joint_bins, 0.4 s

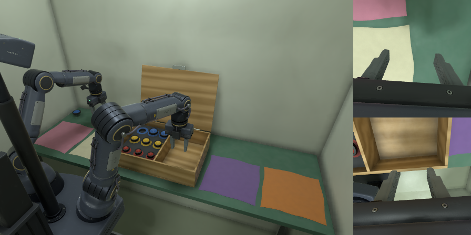R joints -2 -4 -24 98 -20 78 -20, 325 -420 193, 0 0 -100, 1 -100 0, 48. L joints -31 40 -30 74 -4 73 90, 541 160 130, 0 5 -100, 99 -14 -1, 74. Torso joints 392. Base. Camera -415 -674 846, 79 28 -54, 34 -94 0

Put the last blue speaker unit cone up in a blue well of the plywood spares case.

128 128 128 128 128 128 128 111 165 134 125 106 130 130 97 171 128 128 128 128
